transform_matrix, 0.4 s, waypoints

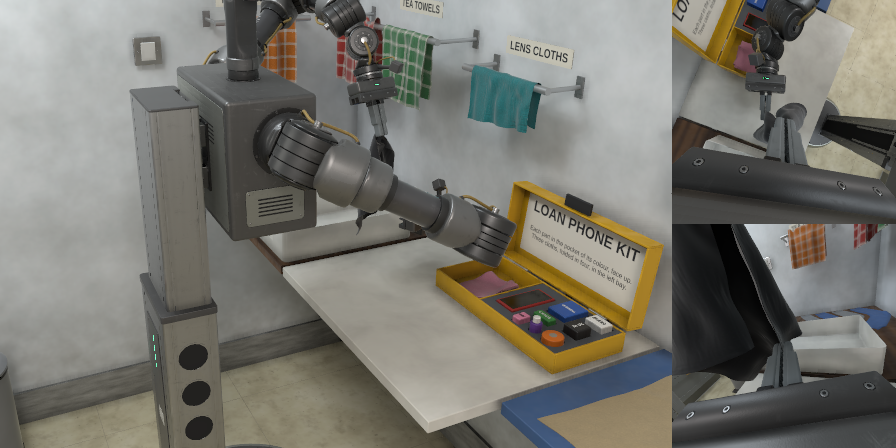R 451 90 972, -34 94 -1, 94 34 0, 2. L 412 81 1171, 7 -37 -92, -98 -19 0, 2. Base. Camera -403 -1389 1648, 39 83 -39, 90 -43 1
right matrix: -0.003 0.939 -0.343 0.451 0.014 0.343 0.939 0.090 1.000 -0.002 -0.015 0.972; gripper: 0.002
left matrix: 0.174 -0.982 0.074 0.412 -0.908 -0.189 -0.374 0.081 0.382 -0.002 -0.924 1.171; gripper: 0.002
base: 0.000 0.000 0.000

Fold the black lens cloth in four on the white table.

right matrix: -0.063 0.958 -0.280 0.446 0.238 0.287 0.928 0.055 0.969 -0.008 -0.247 1.000; gripper: 0.000
left matrix: 0.143 -0.987 0.074 0.414 -0.886 -0.161 -0.434 0.115 0.440 -0.004 -0.898 1.161; gripper: 0.005
